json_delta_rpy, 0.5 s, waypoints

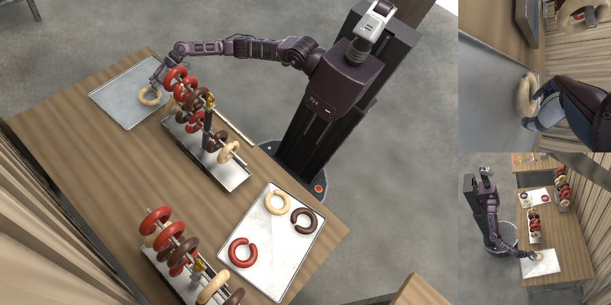R 399 -624 37, 48 -45 -75, 78 61 13, 24, tips 12 14 104, 13 65 105, 6 36 62, -8 34 55, -18 32 50. Base. Camera 963 182 1158, -44 -27 -86, -68 72 12

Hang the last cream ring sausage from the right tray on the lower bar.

{"arm": {"position": {"x": 0.0, "y": 0.4, "z": -18.0}, "rotation": {"roll": 0.1, "pitch": 0.0, "yaw": -0.5}, "thumb": {"thumb_x": 0.1, "thumb_y": -0.2, "thumb_z": 0.0}, "index": {"index_x": 0.0, "index_y": 0.1, "index_z": 0.0}, "middle": {"middle_x": 0.0, "middle_y": 0.0, "middle_z": 0.1}, "ring": {"ring_x": 0.0, "ring_y": 0.1, "ring_z": -0.6}, "little": {"little_x": 0.2, "little_y": 0.0, "little_z": 0.0}}, "base": {"forward": 0.0, "left": 0.1, "turn_left": 0.0}}
